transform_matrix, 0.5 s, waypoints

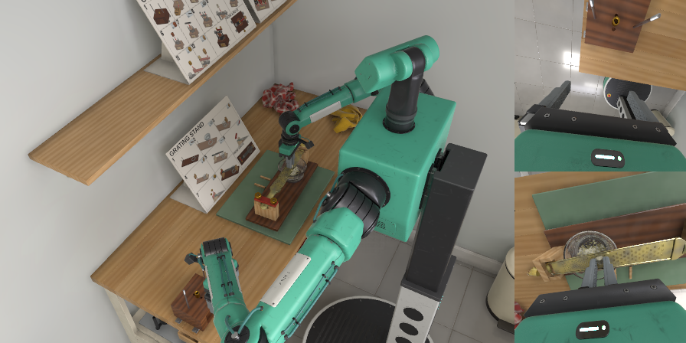R 515 -271 114, 0 0 -100, -6 100 0, 13. L 378 406 201, -1 0 -100, 1 -100 0, 110. Base. Camera -178 1010 1483, 40 -60 -69, -86 -51 -6
right matrix: -0.998 -0.056 -0.001 0.515 -0.056 0.998 0.004 -0.271 0.001 0.004 -1.000 0.114; gripper: 0.013
left matrix: 1.000 0.007 -0.008 0.378 0.007 -1.000 -0.002 0.406 -0.008 0.002 -1.000 0.201; gripper: 0.110
base: 0.000 0.000 0.000

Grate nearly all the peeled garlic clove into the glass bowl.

right matrix: -0.998 -0.055 -0.002 0.517 -0.055 0.998 0.003 -0.306 0.002 0.003 -1.000 0.111; gripper: 0.011
left matrix: 1.000 0.007 -0.009 0.378 0.007 -1.000 -0.002 0.406 -0.009 0.002 -1.000 0.201
